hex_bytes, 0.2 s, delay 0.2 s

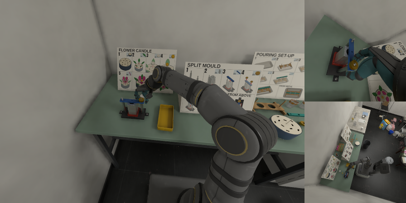R -53 425 453, 0 100 0, -81 0 59, 40, tips 13 15 104, 21 65 105, 6 68 106. Base. Camera 553, 0 69 72, 100 0 0

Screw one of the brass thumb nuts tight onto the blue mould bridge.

80080080080080080089B800800800800800800801816801800800800
